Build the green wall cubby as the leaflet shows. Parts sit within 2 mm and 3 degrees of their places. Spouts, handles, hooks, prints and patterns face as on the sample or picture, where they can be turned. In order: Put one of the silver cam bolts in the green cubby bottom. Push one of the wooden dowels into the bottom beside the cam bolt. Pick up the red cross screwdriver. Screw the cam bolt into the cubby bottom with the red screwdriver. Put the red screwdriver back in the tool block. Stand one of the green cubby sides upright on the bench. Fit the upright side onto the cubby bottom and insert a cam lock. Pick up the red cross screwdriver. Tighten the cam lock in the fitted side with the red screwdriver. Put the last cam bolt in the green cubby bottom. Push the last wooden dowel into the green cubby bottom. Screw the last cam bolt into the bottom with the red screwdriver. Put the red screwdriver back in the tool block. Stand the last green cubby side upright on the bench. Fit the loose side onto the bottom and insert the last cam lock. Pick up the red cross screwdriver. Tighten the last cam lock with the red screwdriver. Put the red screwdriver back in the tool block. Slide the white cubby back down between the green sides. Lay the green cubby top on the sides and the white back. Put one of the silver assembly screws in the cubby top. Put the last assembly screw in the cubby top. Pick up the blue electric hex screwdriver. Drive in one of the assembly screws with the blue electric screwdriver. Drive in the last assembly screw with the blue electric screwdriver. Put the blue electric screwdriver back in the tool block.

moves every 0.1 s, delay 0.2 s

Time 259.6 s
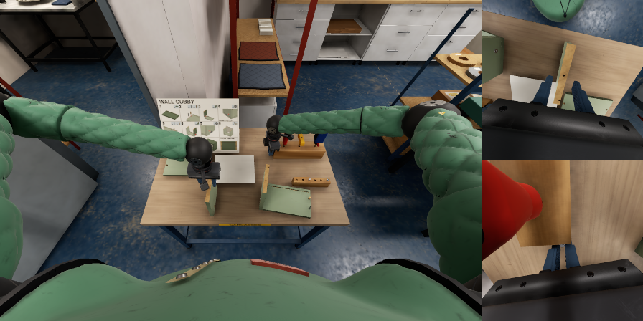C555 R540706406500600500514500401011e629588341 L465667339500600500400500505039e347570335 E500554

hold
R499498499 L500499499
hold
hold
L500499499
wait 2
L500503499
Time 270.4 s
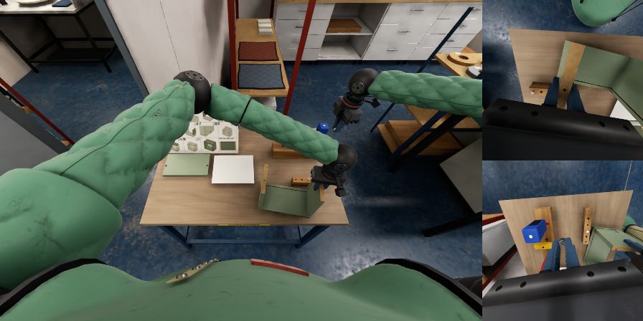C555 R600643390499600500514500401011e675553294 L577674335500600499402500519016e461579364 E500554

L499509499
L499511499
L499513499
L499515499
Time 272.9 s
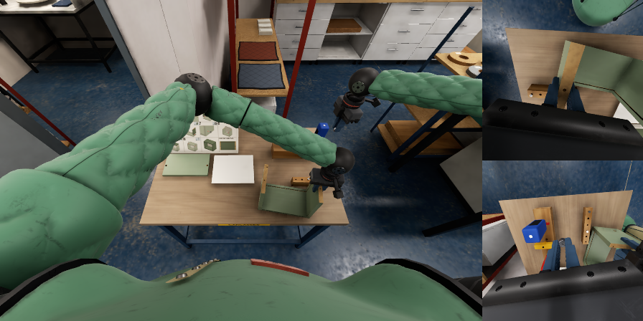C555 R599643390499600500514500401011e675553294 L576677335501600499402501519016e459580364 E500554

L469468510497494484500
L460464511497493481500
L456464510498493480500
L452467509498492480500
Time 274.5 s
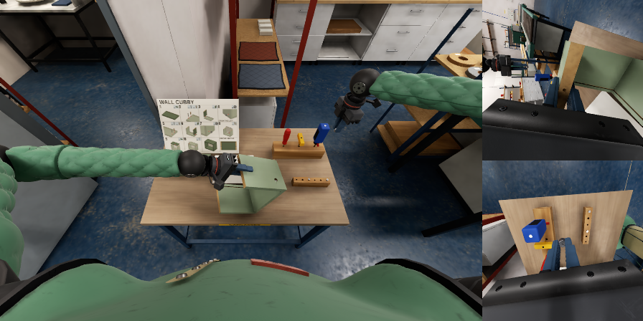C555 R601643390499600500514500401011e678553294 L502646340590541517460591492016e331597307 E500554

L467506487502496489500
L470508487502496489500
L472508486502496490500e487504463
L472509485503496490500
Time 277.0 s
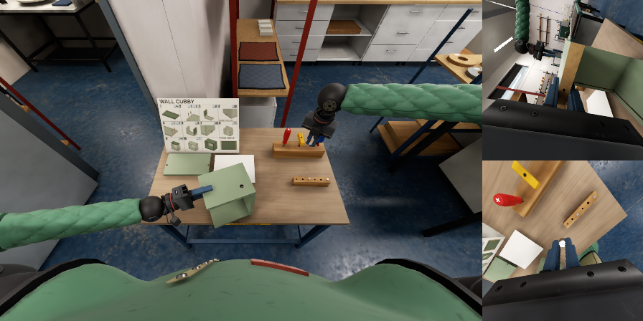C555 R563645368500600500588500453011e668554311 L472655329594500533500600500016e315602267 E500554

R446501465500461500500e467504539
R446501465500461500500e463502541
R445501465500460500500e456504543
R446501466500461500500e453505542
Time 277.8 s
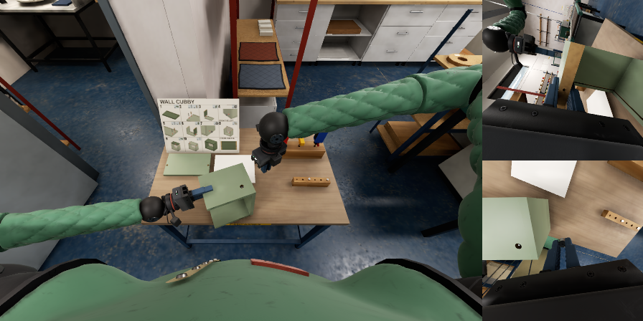C555 R516647340500600501577499564011e633557346 L472655329594500533501600500016e315602266 E500554

R473500481499479501500
R484499488500488500500
R494499494500494500500
R499499497
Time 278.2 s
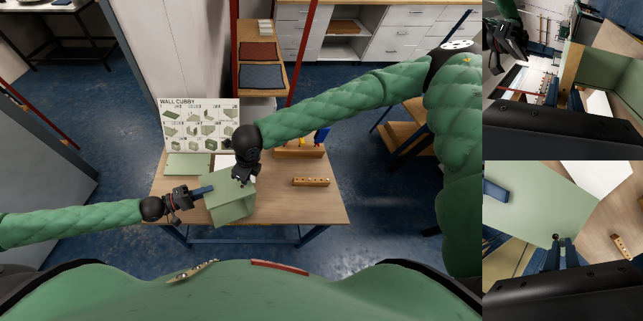C555 R501647331500600500548500588011e620557354 L473655329595500533501600500016e316602266 E500554

hold
hold
R500499499
hold
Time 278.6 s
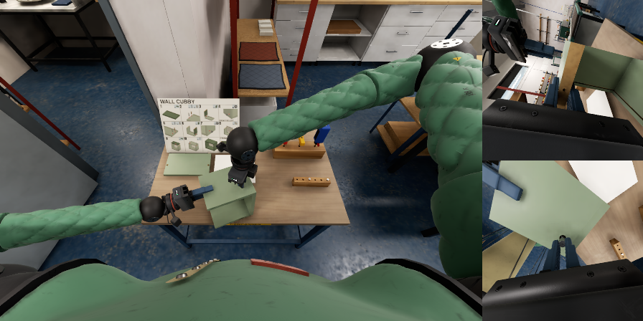C555 R499647330500600500543500590011e617557355 L472655329594500533501600500016e316602266 E500554

hold
hold
hold
R502499499
R503499499
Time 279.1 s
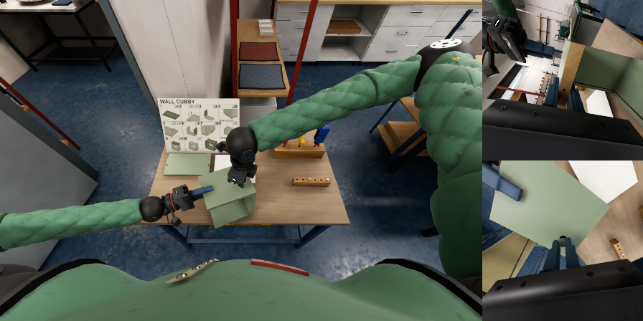C555 R499647330500600500543500590011e617557355 L472655329594500533501600500016e316602266 E500554

R504500499
hold
hold
R500498498501500500500
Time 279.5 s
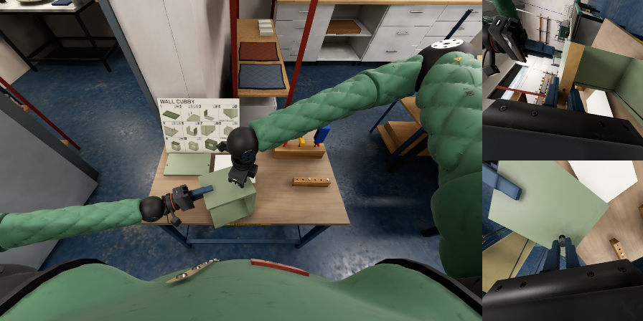C555 R500647330500600500543500590011e618557355 L472655329594500533501600500016e316602266 E500554

hold
R501499499
hold
hold
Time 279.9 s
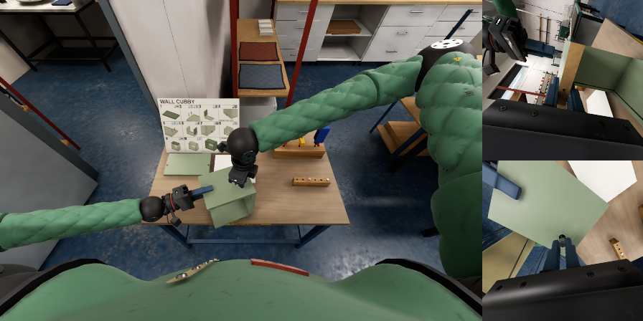C555 R500647330500600501543499590011e617557355 L472655329594500533501600500016e316602266 E500554

hold
R501500499
R501502499
R500504499
R500506499499500500500
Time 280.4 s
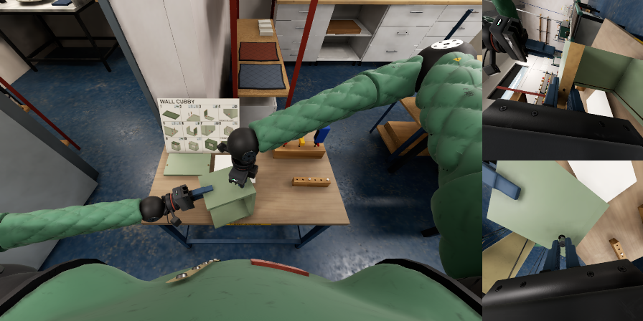C555 R500648330500600501543499590011e618558355 L472655329594500533501600500016e316602266 E500554

R501506499
R501506498
R501505498
R501504498
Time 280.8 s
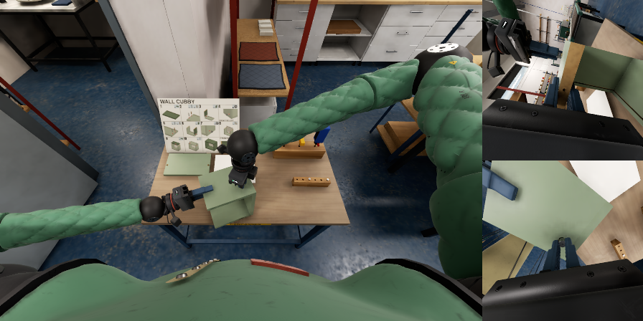C555 R499651330500600500543500590011e617560355 L472655329594500533501600499016e316602266 E500554

R501503499
R501502499
R501501499
hold
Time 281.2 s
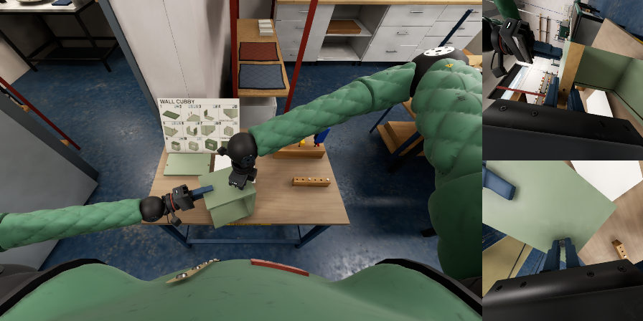C555 R499653330500600500543500590011e617561355 L472655329594500533501600499016e316602266 E500554

hold
hold
R501499499500500500519
hold
hold
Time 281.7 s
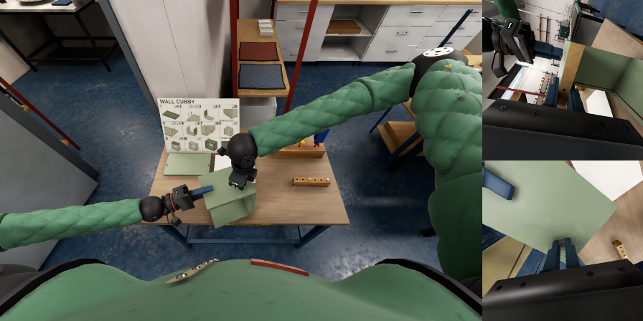C555 R499653330500600500543500590011e617561355 L472655329594500533501600499016e316602266 E500554

hold
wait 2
R501496499
R501493499e498493501
R501488499
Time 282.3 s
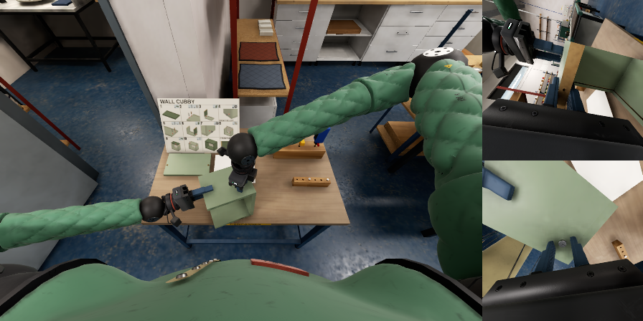C555 R499653330500600500543500590030e617561355 L472655329594500533501600500016e316602266 E500554

R502484500
R505481505500499500500
R511481513501498500504
R522491528500496500500
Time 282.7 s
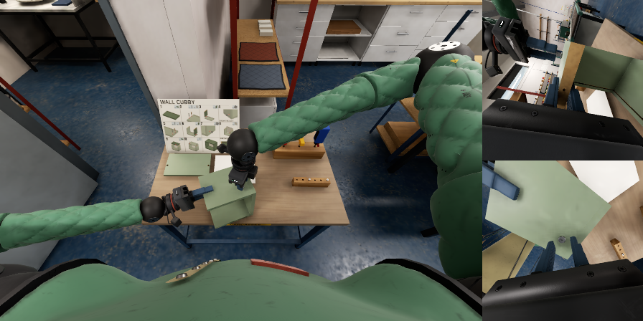C555 R500648330500600500543500590030e617558355 L472656329594500533501600500016e316602266 E500554

R531502542500494500507
R536507548500493500500e531490482
R536508550500492500504
R535508549500492500500
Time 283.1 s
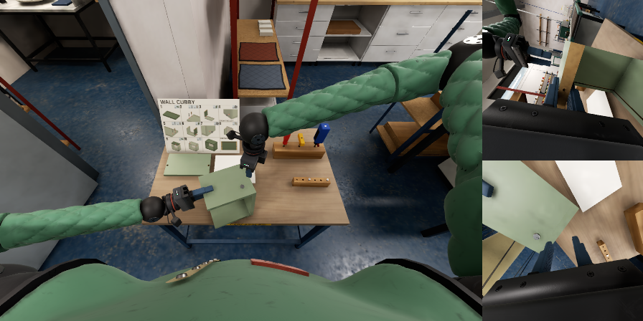C555 R512646347500600500535500594037e631551348 L472656329594500533500600500016e316602267 E500554

R535508549501493500503
R535508549501493500500e517497488
R536507549501493500504
R535507548501493500500
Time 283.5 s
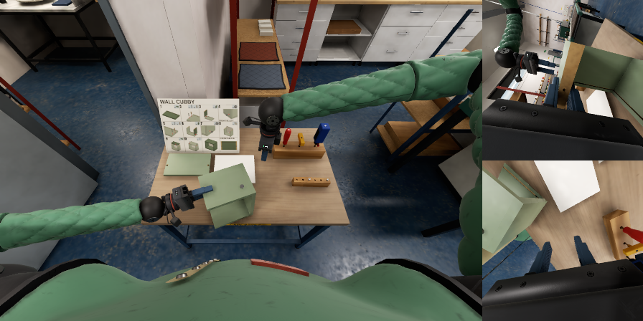C555 R525650366500600500526500597044e639550342 L472656329594500533501600499016e315602266 E500554

R535508547500493500503
R535508548500493500500e504502497
R535508548501493500503e500501500
R533507546501493500500
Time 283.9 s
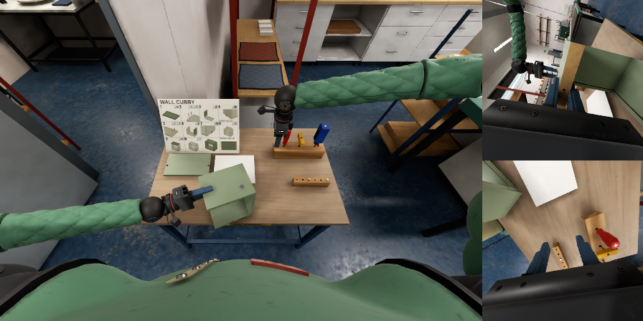C555 R540654387500600499515501599051e645550337 L472656329594500533501600499016e315602266 E500554

R530506541501493500500
R526504534501495500500
R519503525501496500500
R511501514
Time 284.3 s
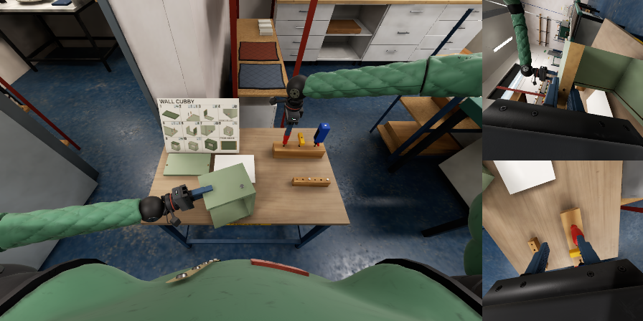C555 R554657406499600500505500600054e647550335 L472655328594500533500600499016e315601266 E500554

R506500506
hold
R501499500
hold
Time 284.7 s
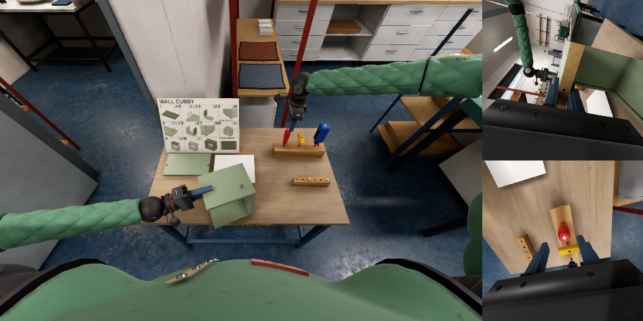C555 R558658412499600500502500600054e646552335 L472655328594500533500600499016e315601266 E500554

hold
hold
R501499498
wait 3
R501503499
R501508499e491505507
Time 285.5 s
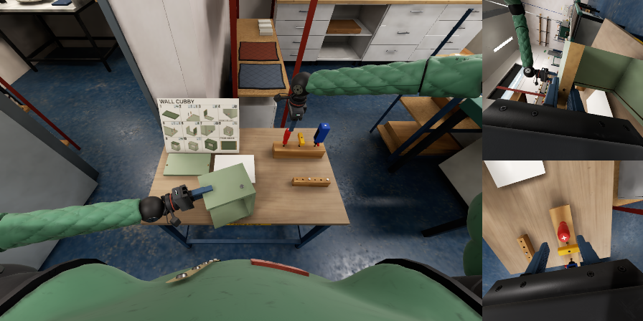C555 R558658412500600500502500600054e646552335 L472655328594500533500600499016e315601266 E500554

R501516499e491508507
R501523500e489515508
R501528499499500500500e491520506
R502525500e491517506
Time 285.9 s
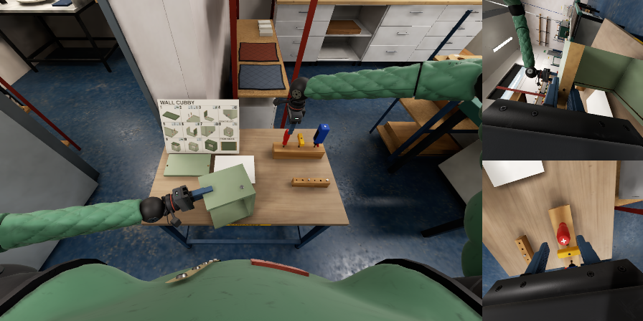C555 R558666412500600500502500600054e645556337 L472656328594499533501600500016e315602266 E500554

R502524499e492516505
R501515499500500501500e492511505
R501509498
R501505499
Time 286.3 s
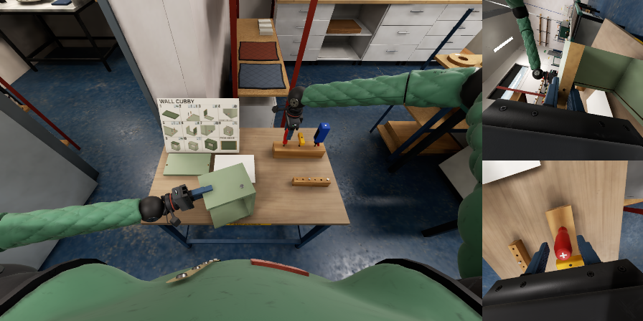C555 R559674412499600499502501600054e643559338 L472655328595500533500600499016e315601266 E500554

hold
hold
R501498499500500500460
R501498498500500500460
R501499498500500500460
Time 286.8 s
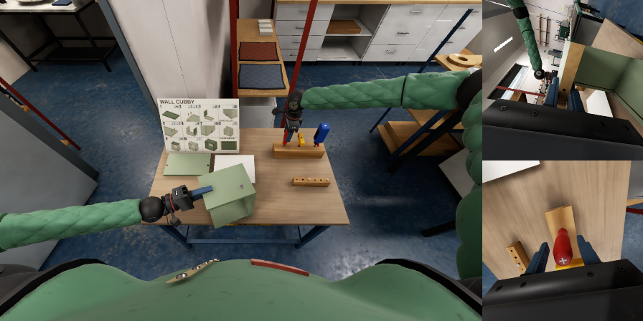C555 R559677412499600499502501600054e642561338 L472656328594500533500600499016e315602266 E500554

R501499499500500500467
hold
hold
hold
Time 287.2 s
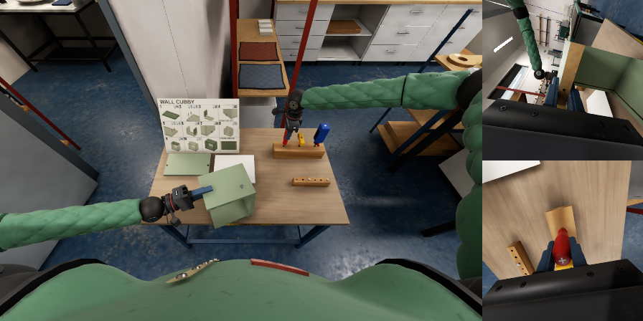C555 R559677412499600498502502600027e642561338 L472656328594500533500600499016e315602266 E500554

hold
R501493499
R501485499
R501471499
R502460499e503483499
R502451499500499500500e504479498
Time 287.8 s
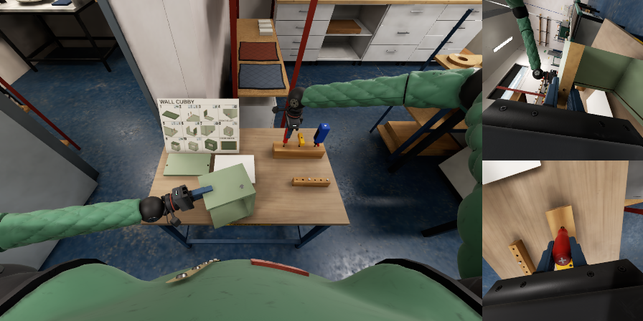C555 R559671412499600499502501600027e644558337 L472656328595500533500600499016e315601266 E500554

R500447497500497500500e505477497
R497441494501491500500e505474496
R496438491500486500500e504474496
R494437489500484500500e503474496
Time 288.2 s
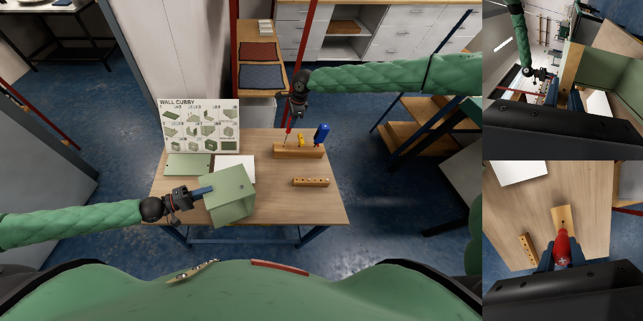C555 R558648411499600500496500600027e648547334 L472655328594500533501600500016e315601266 E500554

R492441486500483500500e501477497
R488446480500481500500e501480497
R483458473499479500500e499484499
R477471465500475500500e496489502
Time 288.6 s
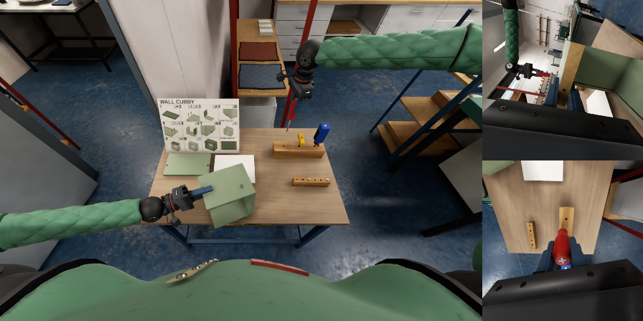C555 R554624406499600499470500596027e651536330 L472656328594500533500600499016e315602266 E500554

R472483458500473500500e495495504
R468492451500471500500e492497507
R464497447500470500500e489497510
R464499446500470500500e485500513
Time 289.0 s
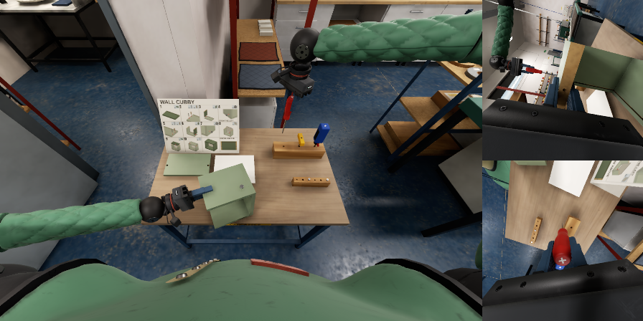C555 R542615388500600500435500576027e650531330 L472656329594500533500600499016e315602266 E500554

R464499445499469500500e484502515
R464499445499469501500e480500517
R465499447500470501500e475498519
R464499445500469500500e471498522
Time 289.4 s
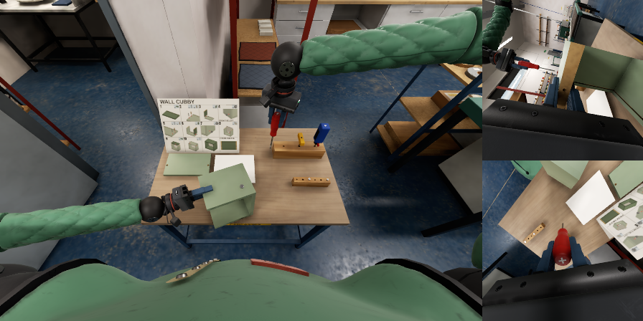C555 R525615366500600500408500540027e644530336 L472656329594500533500600499016e315602266 E500554

R464499446500470500500e466500524
R465499448499471500500e462501525
R467499451499472500500e461499524
R474499460500477500500
